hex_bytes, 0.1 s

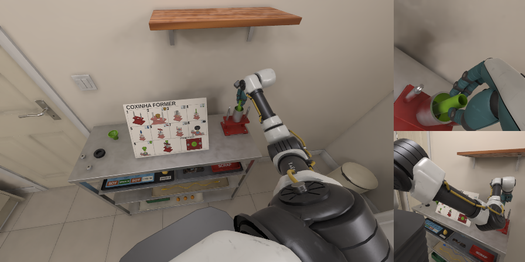R 245 487 651, 0 100 1, -14 -1 99, 13, tips 14 29 125, 23 57 126, 5 58 125, -10 43 56, -22 42 51. Base. Head -27 48. Camera 698, 0 75 67, 100 0 0

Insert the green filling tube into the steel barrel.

8008027F7800800800D2C7F97DF8027FD81C7FE800822802800800800800800800800800800800800
